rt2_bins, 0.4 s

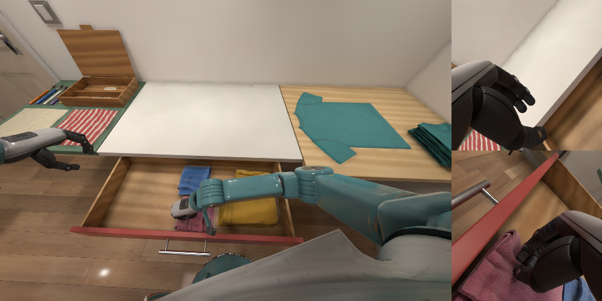R 353 69 27, 0 0 -100, 34 94 0, 4, tips 16 40 122, 21 59 124, 4 60 124. L 509 286 285, 14 -9 -99, -83 54 -17, 33, tips 15 -23 124, 21 -71 126, 4 -71 126. Base. Head -17 52. Camera 167 -22 620, 59 -18 -79, -29 -96 0

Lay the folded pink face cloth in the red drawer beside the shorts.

0 126 123 127 128 128 128 234 128 126 129 128 129 128 128 128 128 128 128 128 128 128 128 167 128 128 128 128 128 128 128 128 128 128 128 128 128 128
